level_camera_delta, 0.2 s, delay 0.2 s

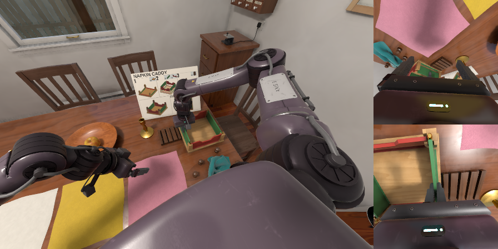R -14 602 424, 0 100 0, -94 0 -33, 5. L -206 488 187, 24 91 35, -83 0 56, 110. Base. Head -33 52. Camera 672, 0 79 61, 100 0 0

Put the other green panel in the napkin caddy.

R500511500500500500495 L500500500 B500500500
